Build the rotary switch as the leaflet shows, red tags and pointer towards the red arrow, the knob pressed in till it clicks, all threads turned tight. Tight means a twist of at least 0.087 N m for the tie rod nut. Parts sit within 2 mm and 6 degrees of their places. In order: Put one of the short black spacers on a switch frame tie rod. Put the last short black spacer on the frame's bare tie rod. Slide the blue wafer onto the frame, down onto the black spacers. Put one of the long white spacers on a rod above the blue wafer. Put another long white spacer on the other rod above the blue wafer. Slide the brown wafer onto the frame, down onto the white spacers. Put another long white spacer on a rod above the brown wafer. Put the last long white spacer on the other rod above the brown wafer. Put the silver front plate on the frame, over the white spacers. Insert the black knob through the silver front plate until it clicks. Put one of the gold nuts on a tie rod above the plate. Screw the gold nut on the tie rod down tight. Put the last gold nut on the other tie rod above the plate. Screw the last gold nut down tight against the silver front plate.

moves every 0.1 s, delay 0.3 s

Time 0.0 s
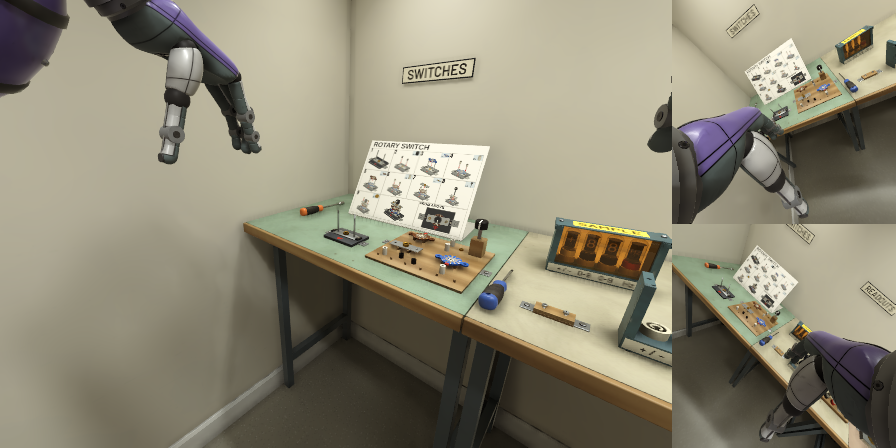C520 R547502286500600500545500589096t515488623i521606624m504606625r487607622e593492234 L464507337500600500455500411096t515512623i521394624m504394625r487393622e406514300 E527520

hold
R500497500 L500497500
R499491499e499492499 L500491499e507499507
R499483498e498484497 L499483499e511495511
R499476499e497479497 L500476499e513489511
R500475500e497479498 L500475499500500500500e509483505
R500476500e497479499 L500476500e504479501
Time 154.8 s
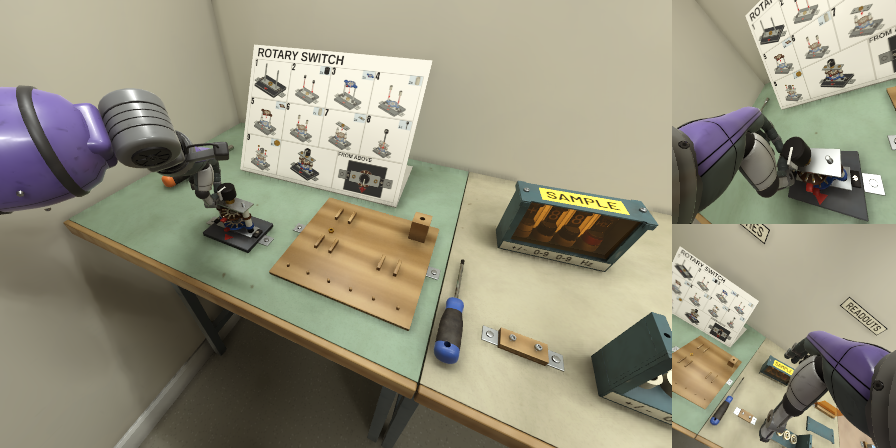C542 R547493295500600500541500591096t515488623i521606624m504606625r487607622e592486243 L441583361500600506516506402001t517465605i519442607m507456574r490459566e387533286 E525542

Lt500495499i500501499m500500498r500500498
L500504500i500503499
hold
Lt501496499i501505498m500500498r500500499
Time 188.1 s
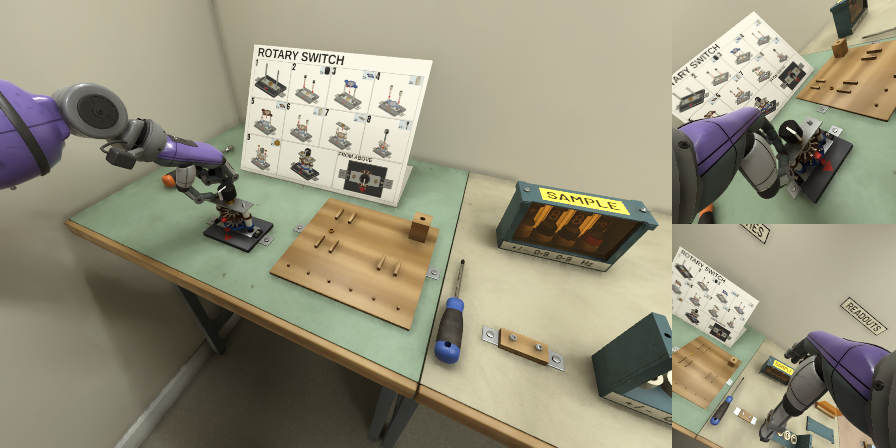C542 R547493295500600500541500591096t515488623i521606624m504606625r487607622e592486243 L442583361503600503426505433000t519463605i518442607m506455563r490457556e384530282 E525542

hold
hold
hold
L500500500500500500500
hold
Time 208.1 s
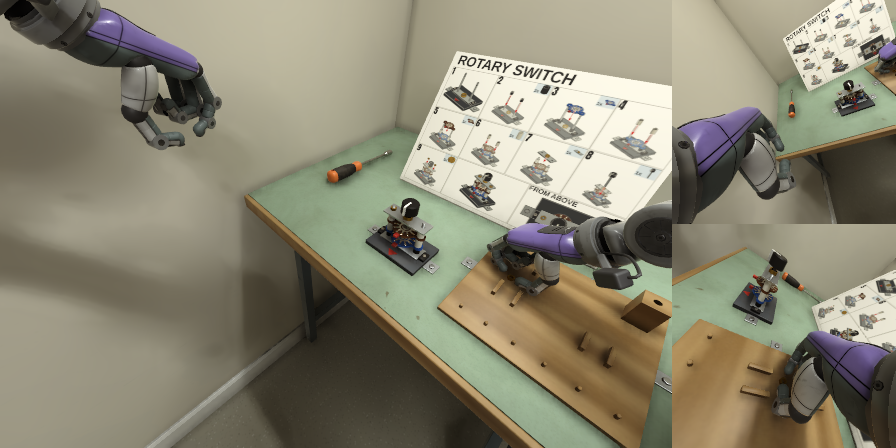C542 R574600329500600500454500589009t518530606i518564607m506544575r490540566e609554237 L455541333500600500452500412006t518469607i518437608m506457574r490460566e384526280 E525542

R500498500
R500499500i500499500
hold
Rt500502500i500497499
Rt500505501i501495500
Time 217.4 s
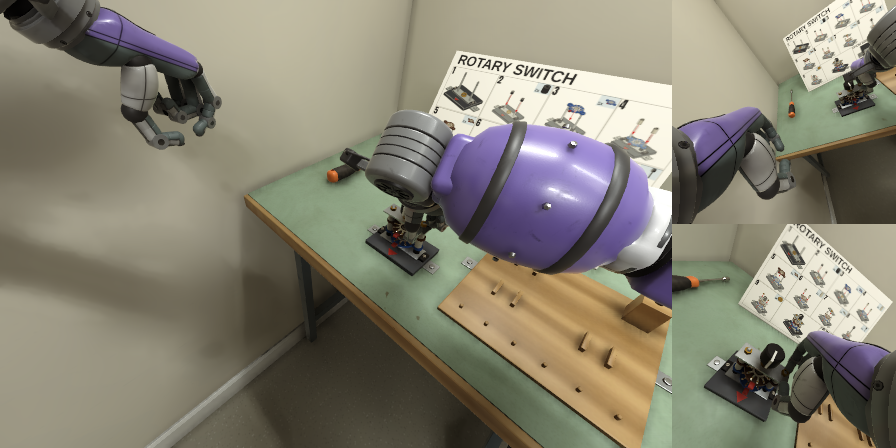C542 R536583338504600504573495569006t518533604i518565608m507544573r490540564e577541274 L455541333500600500452500412006t518469607i518437608m506457574r490460566e384526280 E525542

R495500511t501499501i499503501m500500502
R491501509t504500500m500500501
R487501501t505501500
R487502491t505502499
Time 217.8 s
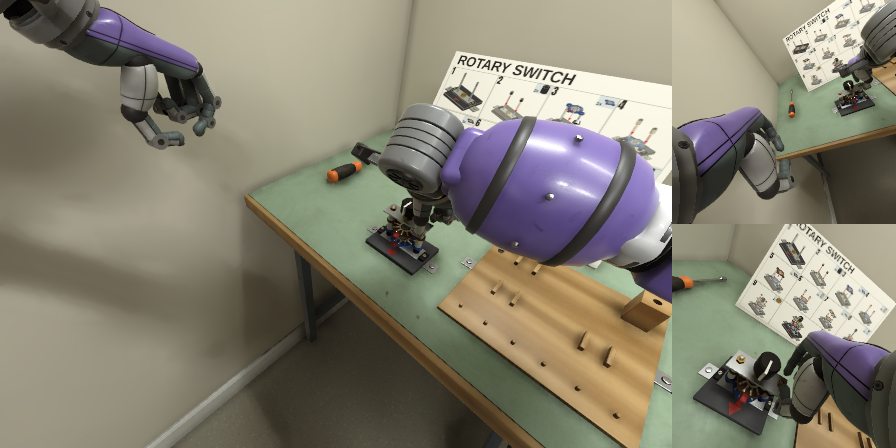C542 R539583342503600503572495569008t514530606i518562607m507544573r490540565e577540275 L455540333500600500452500412006t518469607i518437608m506457574r490460566e384526280 E525542

R492501485
R500500486
R506500490t499500500e509498496
R509501493e510497495
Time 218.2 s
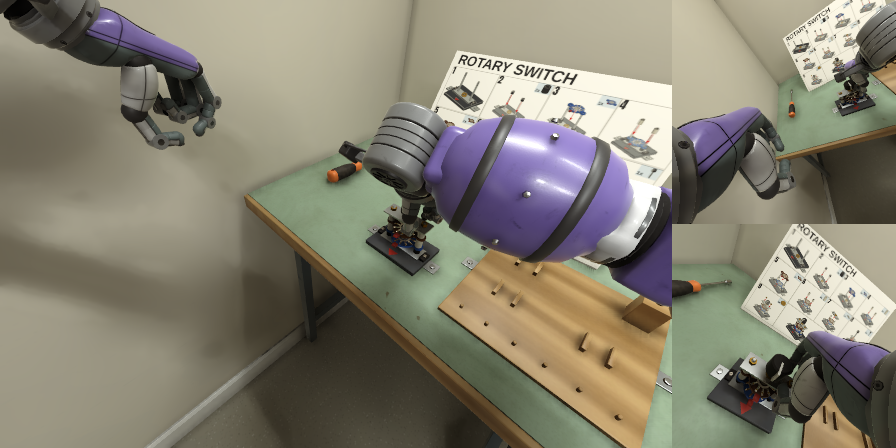C542 R535583342504600504572495569008t517531606i518563608m507544574r490540566e574541275 L455541333500600500452500412006t518469607i518437608m506457574r490460566e384526280 E525542

R512501502i501495499
R514501512t499499500
R508501515
R503500515t500503498i499500500
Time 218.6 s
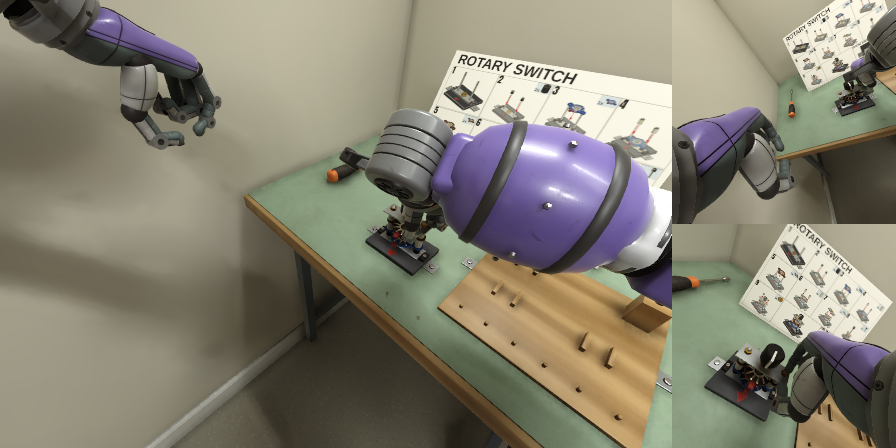C542 R535583338504600504573495569009t519531606i517567608m507544574r490540566e577540274 L455541333500600500452500412006t518469607i518437608m506457574r490460566e384526280 E525542

R499501515t501506497
R497502512t503507496i500501500
R492502502t504509495i500501500
R490502493t505509494
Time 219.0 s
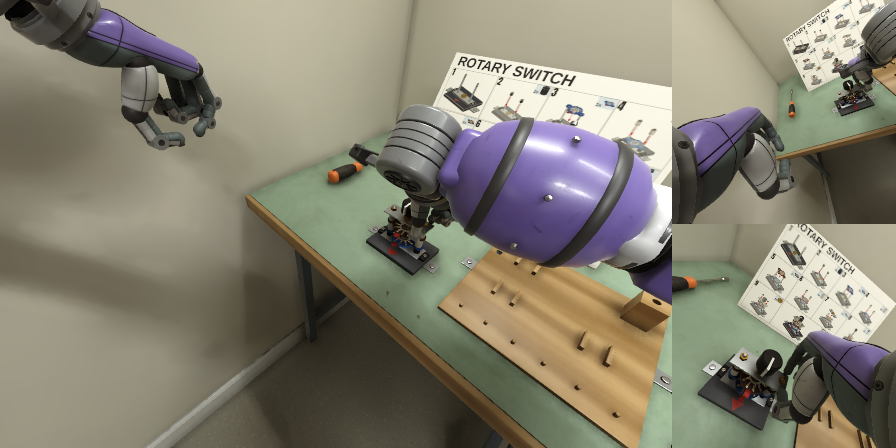C542 R538583341503600503572496569013t516525609i518562608m507544574r490540566e577541275 L455541333500600500452500412006t518469607i518437608m506457574r490460566e384526281 E525542

R494501488t503508495
R500500487t501503498
R506500490t499499501
R510501493t499497502
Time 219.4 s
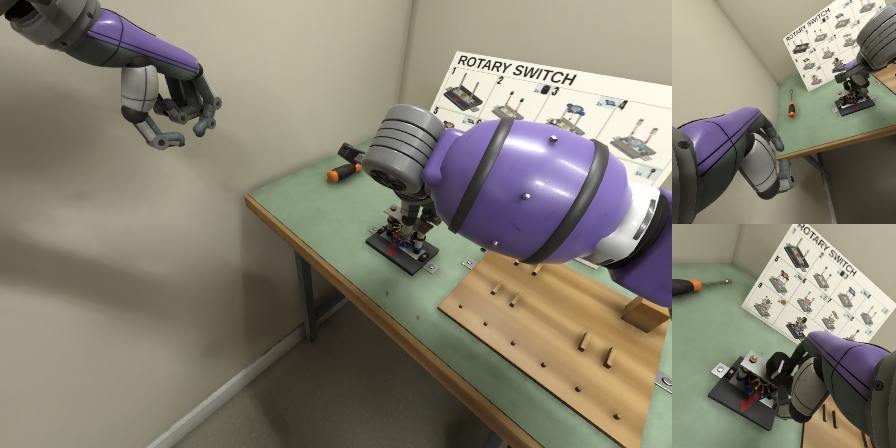C542 R534583341504600504572495569008t518530606i518563608m507544574r490540566e574541276 L455541333500600500452500412006t518469607i518437608m506457574r490460566e384526280 E525542

R513501502t499497502i500495499e509495496
R514500512e504495499
R508500515e497497502
R499500513i500501500
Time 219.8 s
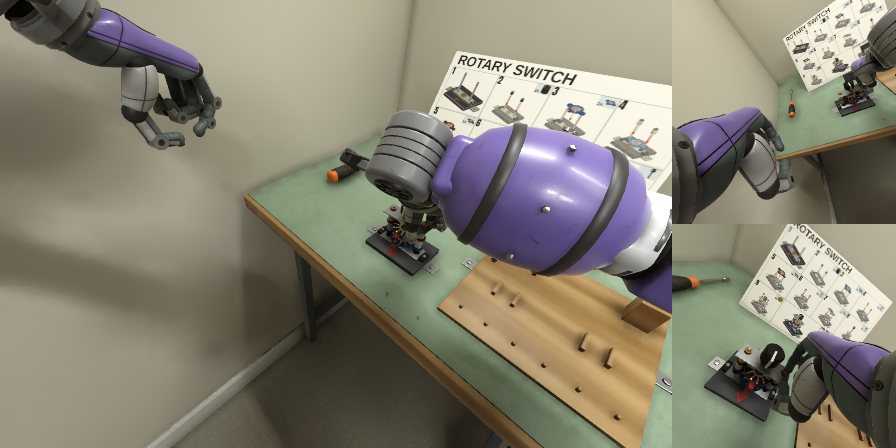C542 R536583338504600504572495569007t518532605i518566608m507544574r490540566e577542274 L455541333500600500452500412006t518469607i518437608m506457574r490460566e384526280 E525542

R494501510i500501500
R491501509t504501500
R491501504
R493501498t504502499
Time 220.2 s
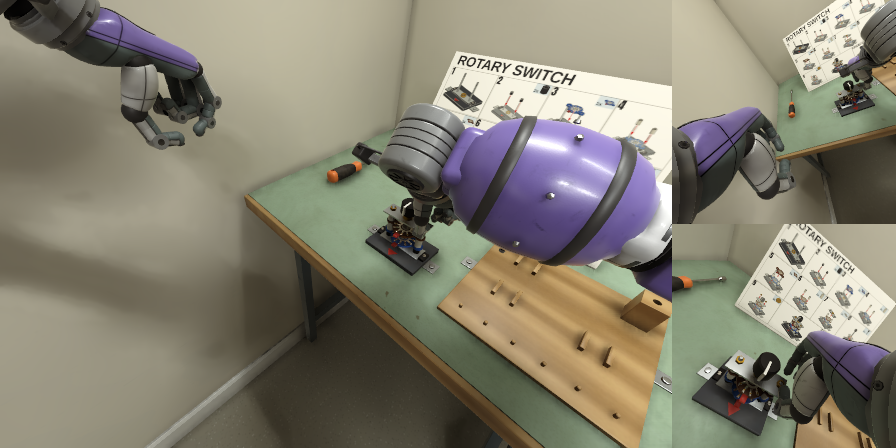C542 R539583342503600503572495569009t514529607i518563608m507544574r490540566e577540275 L455541333500600500452500412006t518469607i518437608m506457574r490460566e384526280 E525542

R495501495
hold
hold
Rt499499501
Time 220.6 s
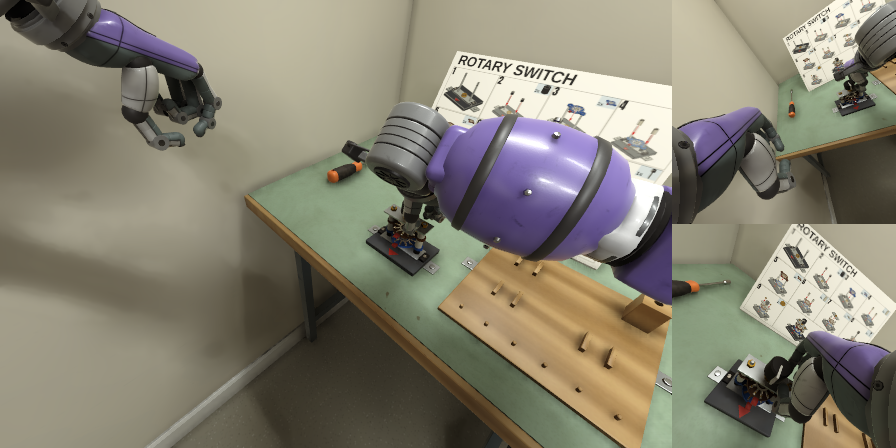C542 R536583343504600504572495569008t517531606i518564608m507544574r490540566e574540275 L455541333500600500452500412006t518469607i518437608m506457574r490460566e384526280 E525542

R499500500
R496500496
R494500493t499499501
R497500490e504495499
R503500490e508493497
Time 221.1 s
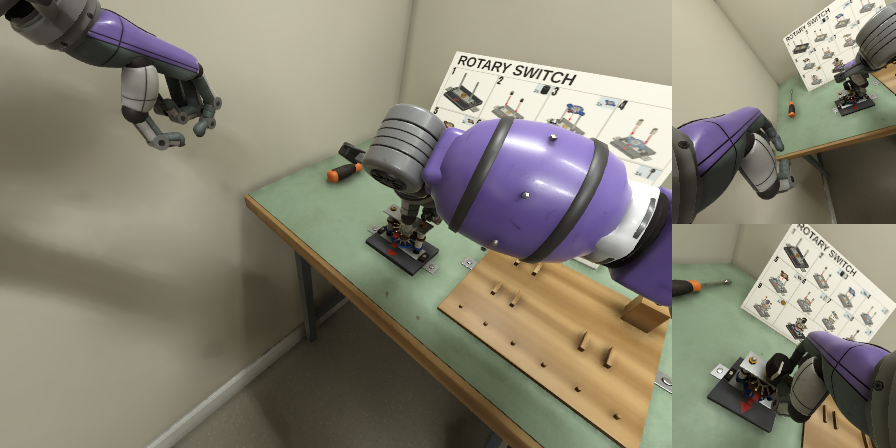C542 R535583342504600504572495569007t519531606i518564608m507544574r490540566e574541276 L455541333500600500452500412006t518469607i518437608m506457574r490460566e384526280 E525542

R508500491e510493496
R510501493t500500499i500496499e509495496
R513501502e507495497
R514500511i500496500
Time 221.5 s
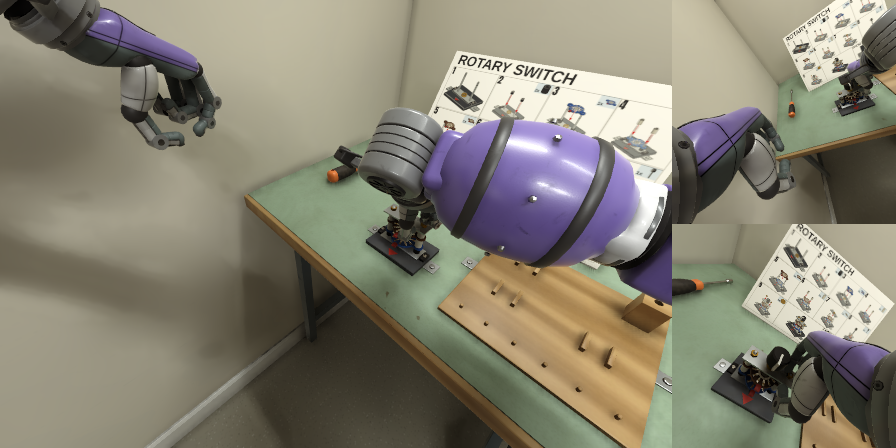C542 R534583340504600504572495569009t518530607i518566608m507544574r490540566e575539275 L455541333500600500452500412006t518469607i518437608m506457574r490460566e384526280 E525542

R508500515500501500500
R503500515t500503499i500501500
R499502515i500501500
R496502511t503506497
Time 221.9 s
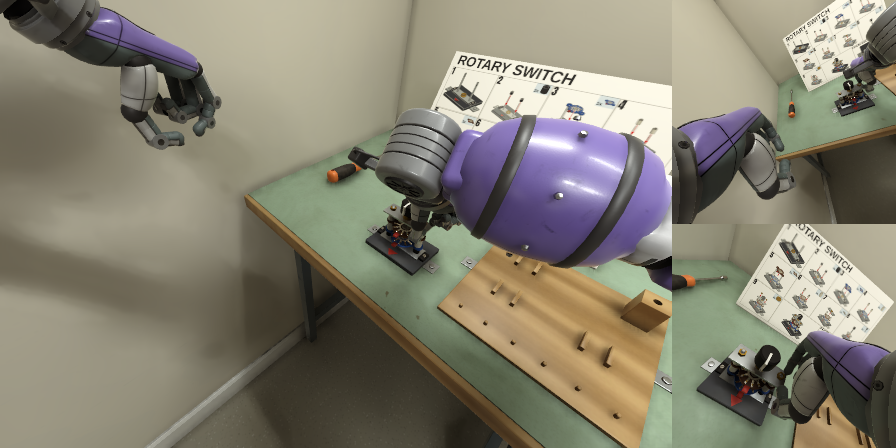C542 R538583339503600503572495569010t518528607i518563607m507544574r490540566e578537274 L455541333500600500452500412006t518469607i518437608m506457574r490460566e384526280 E525542

R492502502t504507496
R490502493t505508496
R494501488t504507496
R500500487t501503498
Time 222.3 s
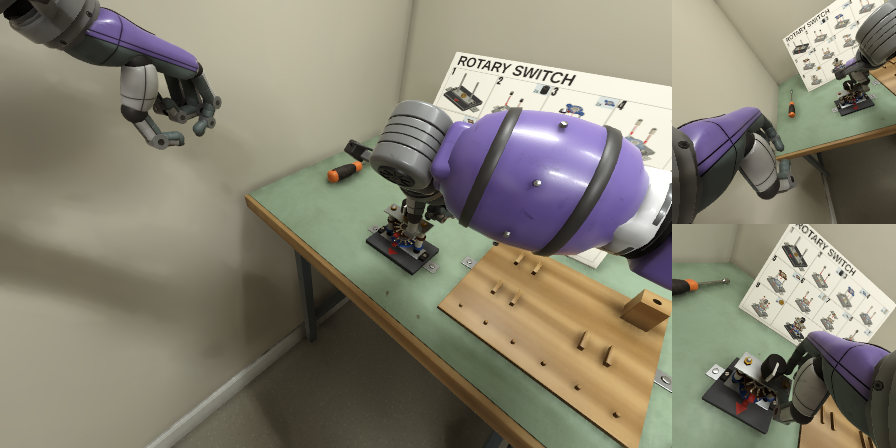C542 R536583343503600503573495569014t514524610i518563608m507544574r490540566e575537276 L455540333500600500452500412006t518469607i518437608m506457574r490460566e384526280 E525542

R506500490t499500500
R510501493t498498501
R513501502i500496499
R514501511i500497499e504496498
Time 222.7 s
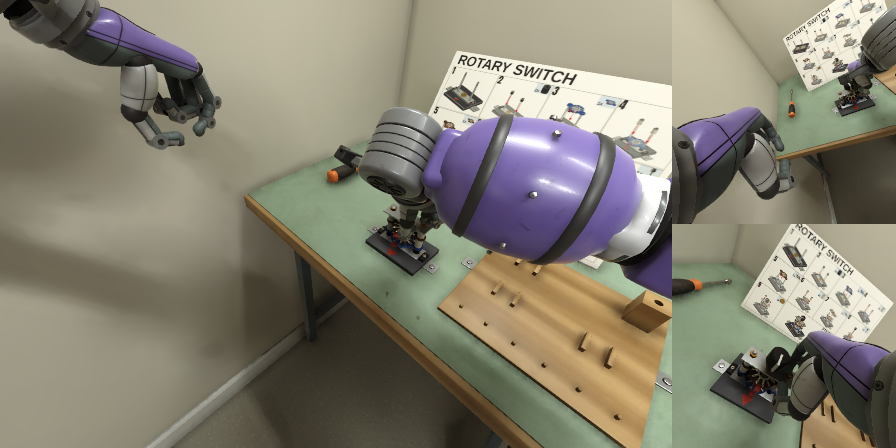C542 R534583339504600504573495568008t519532605i518567609m507544574r490540566e575538275 L455541333500600500452500412006t518469607i518437608m506457574r490460566e384526280 E525542

R507500515
R500500513
R494500510i500501500
R491501508t504501500
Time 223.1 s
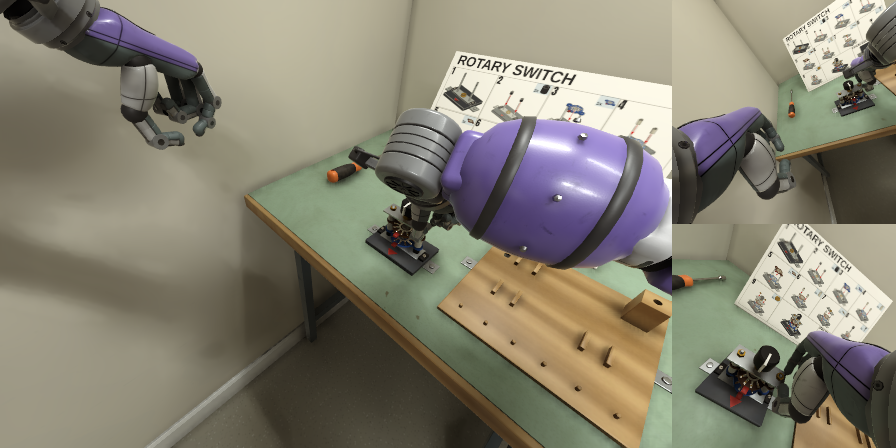C542 R539583340504600504573495568008t518531606i518563608m507544574r490540566e578538274 L455541333500600500452500412006t518469607i518437608m506457574r490460566e384526280 E525542

R487501501
R487502491t504502499
R492501485
R500500486
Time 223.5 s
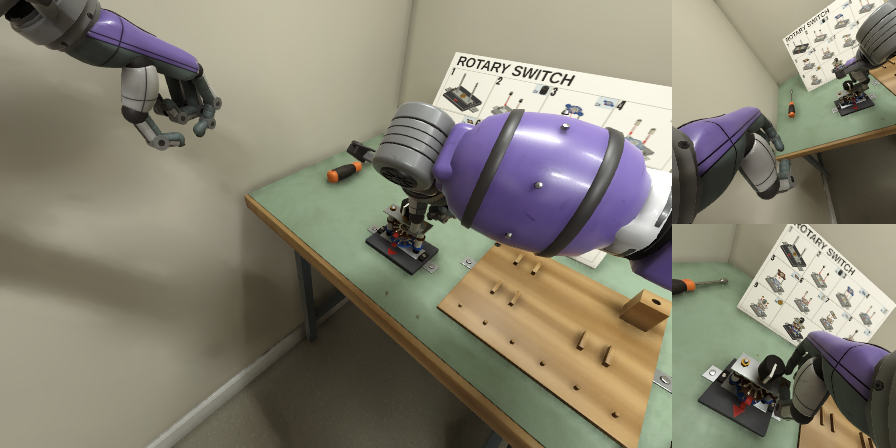C542 R537583343503600504573495569010t516529607i518564608m507544574r490540566e575537276 L455541333500600500452500412006t518469607i518437608m506457574r490460566e384526280 E525542

R507500491t499499500i500499500
R510501494
R512500502i500495499
R513500511i500496500
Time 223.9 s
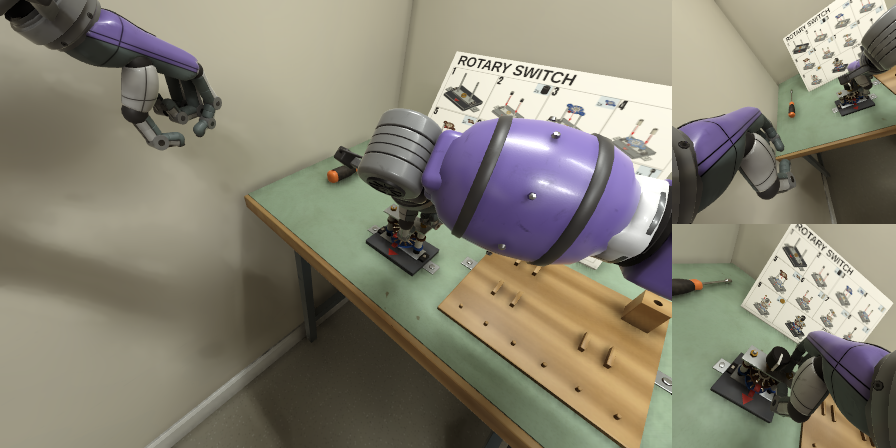C542 R534583340504600504573495568009t519531606i518566608m507544574r490540566e575538275 L455541333500600500452500412006t518469607i518437608m506457574r490460566e384526280 E525542

R508500515t499500500i500499500e498495502
R500500513
R494500510i500501500
R491501508
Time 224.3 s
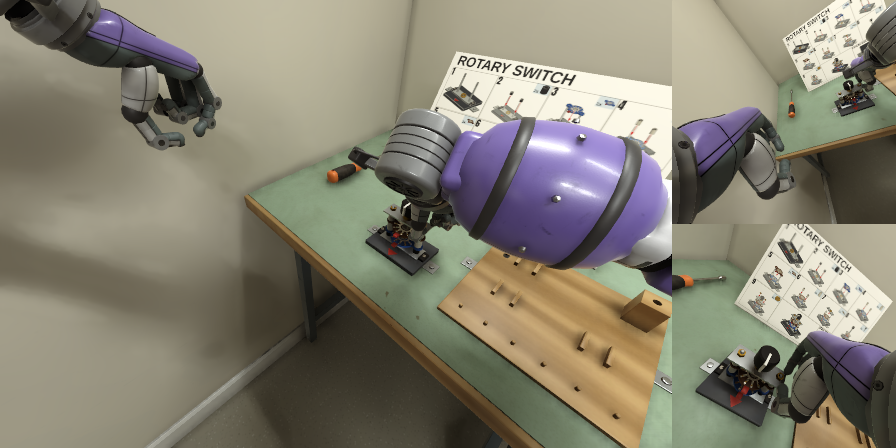C542 R539583340504600504573495568008t518530606i518563608m507544574r490540566e578538274 L455541333500600500452500412006t518469607i518437608m506457574r490460566e384526280 E525542

R489502500t503502499
R487502489t502502500
R492500485
R500500487
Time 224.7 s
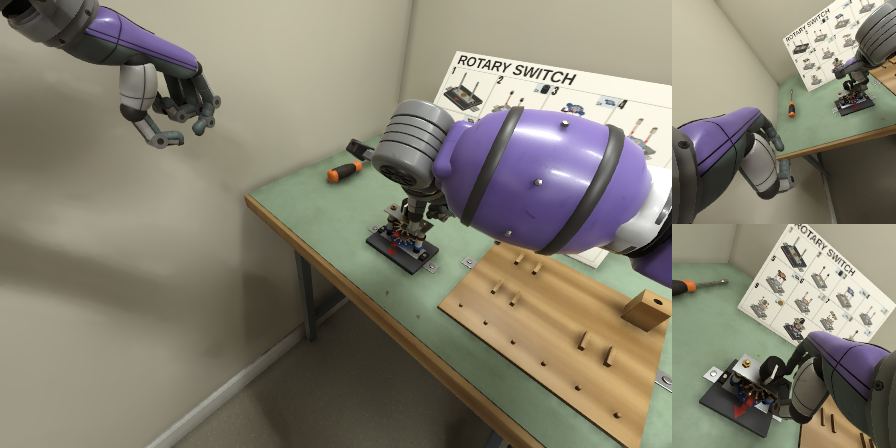C542 R537582344504600504573495568009t517529607i518563608m507544574r490540566e575537276 L455540333500600500452500412006t518469607i518437608m506457574r490460566e384526280 E525542

R507500490t499499500
R510501493
R512501502i500496499
R513501512i500497499
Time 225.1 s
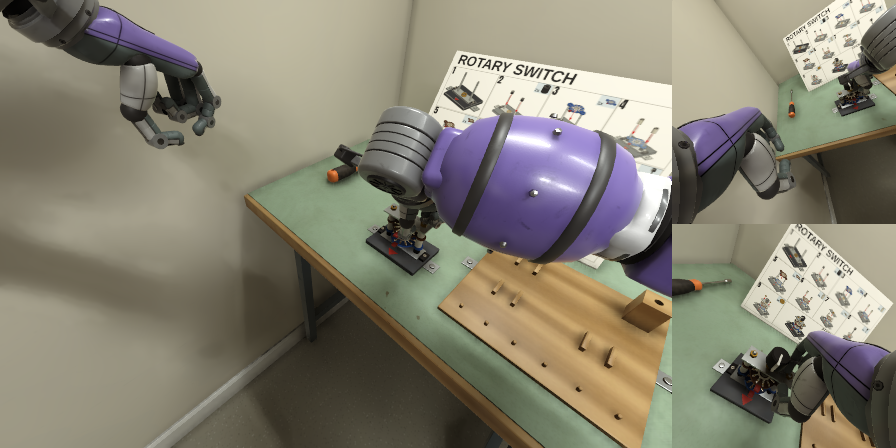C542 R534583340504600504573495568008t519531606i518566608m507544574r490540566e575538275 L455540333500600500452500412006t518469607i518437608m506457574r490460566e384526280 E525542

R508500515
R503500515
R499502515t502506496i500501500e492496504
R496502512t504507495
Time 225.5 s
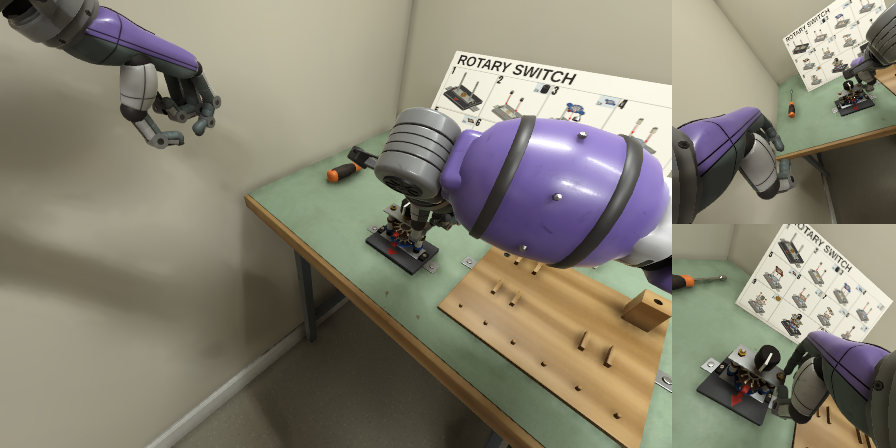C542 R538583340503600503573495569011t517527608i518563608m507544574r490540566e578538274 L455540333500600500452500412006t518469607i518437608m506457574r490460566e384526280 E525542

R492502502t505509495
R490502493t505509494
R494501488t504508495
R501500488t501503499
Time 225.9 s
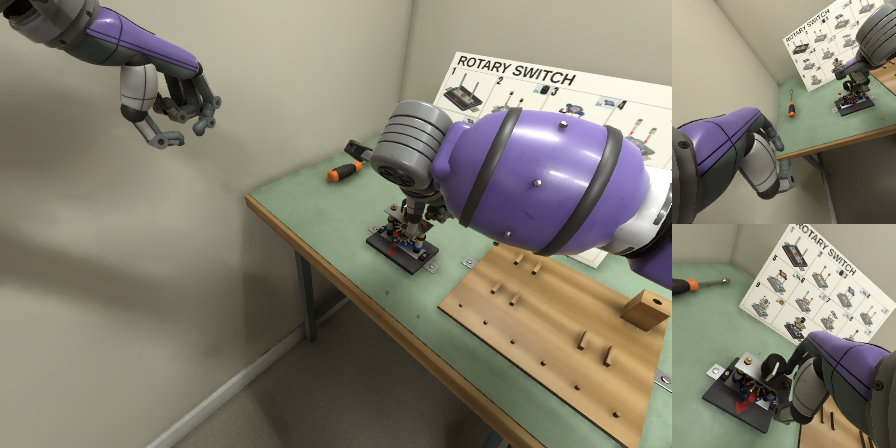C542 R536583343503600503572495569014t514524609i518564607m507544574r490540566e575537276 L455540333500600500452500412006t518469607i518437608m506457574r490460566e384526281 E525542

R506500490t499499501
R509500492t498497503i500497500
R508500499i500495500
R508500505
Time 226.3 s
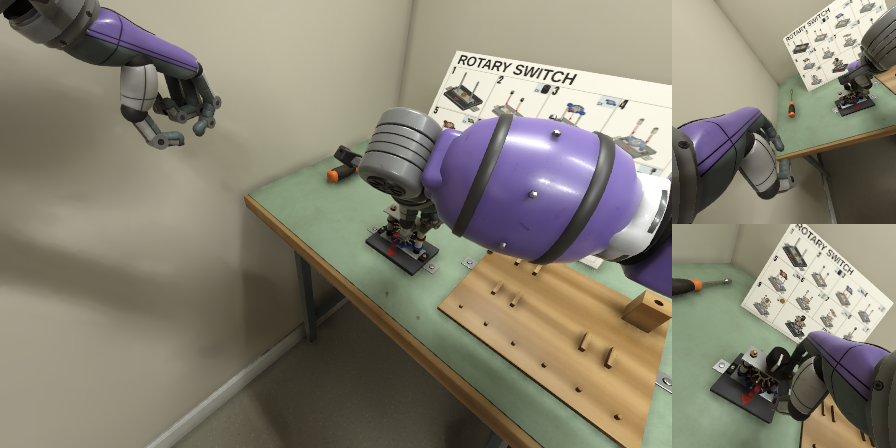C542 R534583339504600504573495568006t520534604i518567608m507544574r490540566e575538275 L455541333500600500452500412006t518469607i518437608m506457574r490460566e384526280 E525542

Ri500499500
R503500502
hold
Rt500501499i500501500
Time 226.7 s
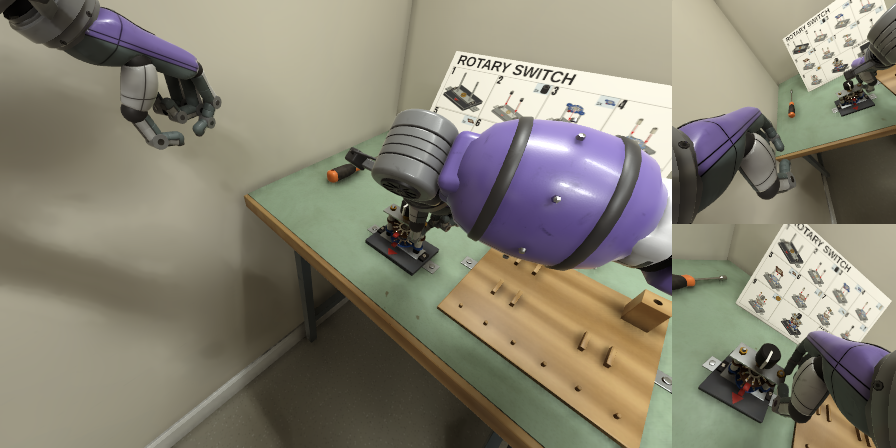C542 R537583339504600504573495568007t518530607i518563608m507544574r490540566e578538274 L455541333500600500452500412006t518469607i518437608m506457574r490460566e384526280 E525542

R502501502
R506501506
R509501509500500499500t500502498
R508501513
R504502515
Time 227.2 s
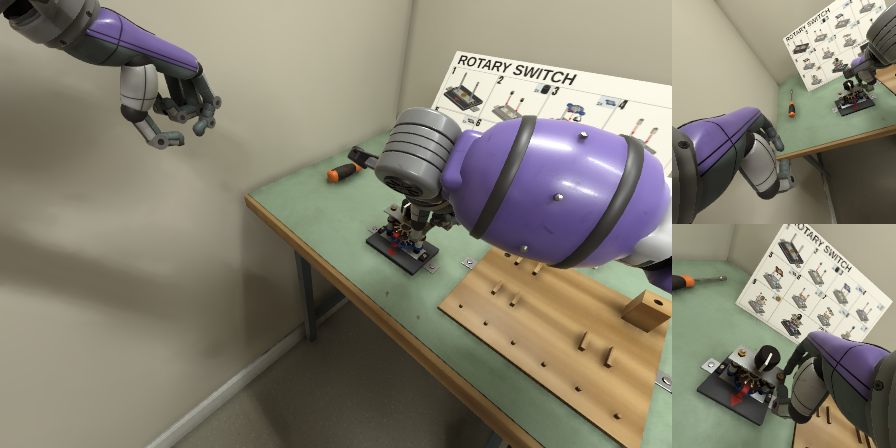C542 R538583339503600504573495568009t518529607i518563608m507544574r490540566e578538274 L455541333500600500452500412006t518469607i518437608m506457574r490460566e384526280 E525542

R501503516t502507495
R498503513t503509494e492497504
R494503504t505510493e494497503
R491502495t505511493
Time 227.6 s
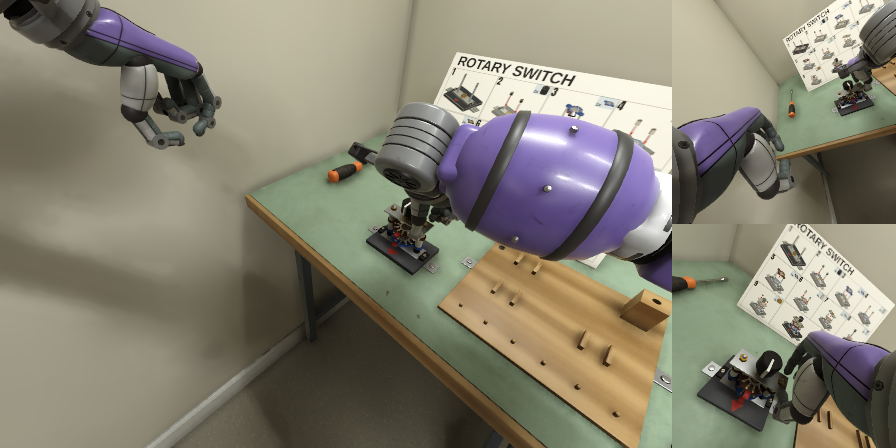C542 R538583342504600503572495569014t514524610i518564608m507544574r490540566e577538276 L455540333500600500452500412006t518469607i518437608m506457574r490460566e384526281 E525542

R495501489t504511493
R501500488t502507496
R506500490t500499501
R509501494t499496503i500498499
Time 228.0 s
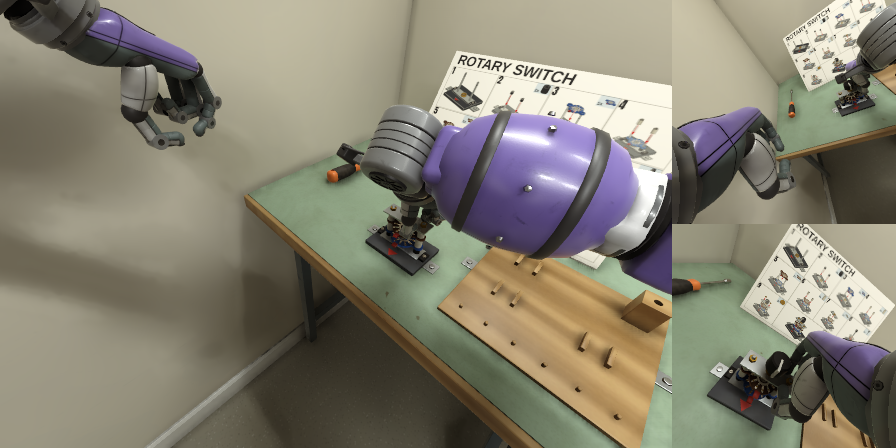C542 R534583341504600504573494568007t518532604i518564608m507544574r490540566e574537276 L455541333500600500452500412006t518469607i518437608m506457574r490460566e384526280 E525542

R512501503t499495504i500497499
R514501512
R508500515
R500500513
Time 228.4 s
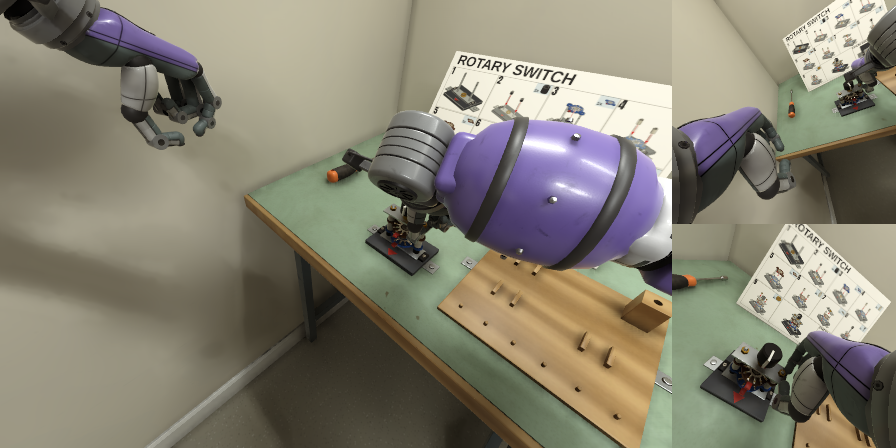C542 R537583338504600504573494568006t518533604i518564608m507544574r490540566e577538274 L455541333500600500452500412006t518469607i518437608m506457574r490460566e384526280 E525542

R493501511
R489501509t504500501i500501500
R484502501t505500501
R482502493t508500501e494498503
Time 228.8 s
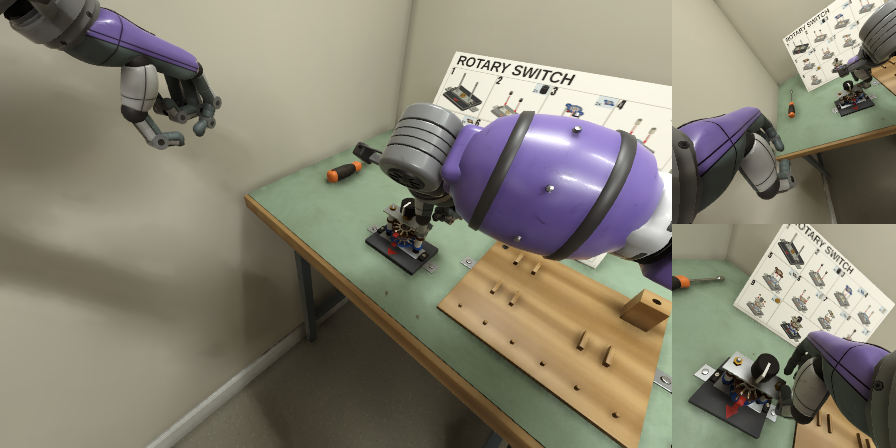C542 R540583343504600503573495569008t512530606i518563608m507544574r490540566e577538275 L455540333500600500452500412006t518469607i518437608m506457574r490460566e384526280 E525542

R491502489t507501500
R500501487t506499500
R507500490t502499500
R509500494t499500500i500498500
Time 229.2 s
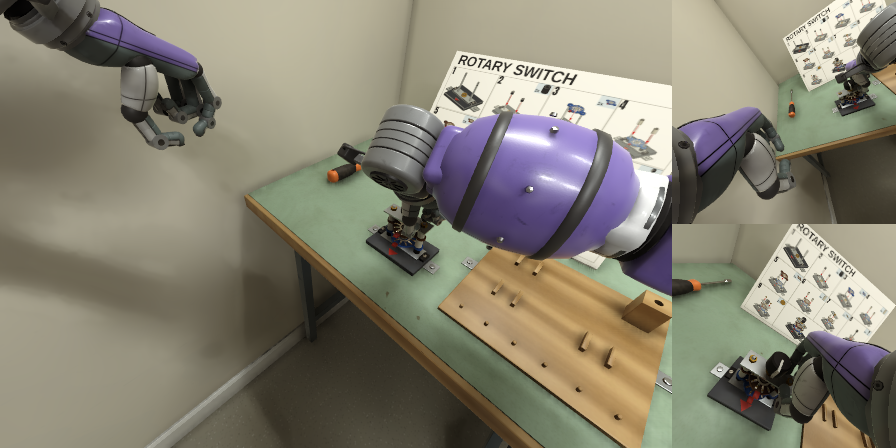C542 R534583341504600504573494569007t516531606i518564608m507544574r490540566e575537275 L455541333500600500452500412006t518469607i518437608m506457574r490460566e384526280 E525542

R512501503t497500500i500497500
R514500512i500498500
R508500515
R504501516
